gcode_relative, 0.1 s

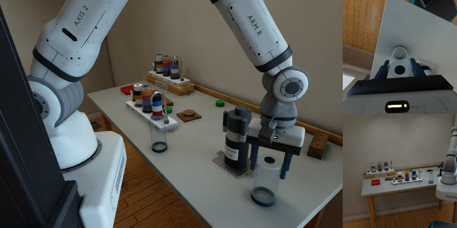R -12 -499 100, 0 1 -100, 57 82 1, 57. Base. Camera -412 -259 465, 90 -3 -44, -6 -100 -6

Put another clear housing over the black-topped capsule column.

G91 G1 X2.3 Y1.2 Z8.1 A0.0 B0.0 C0.0 S52.5
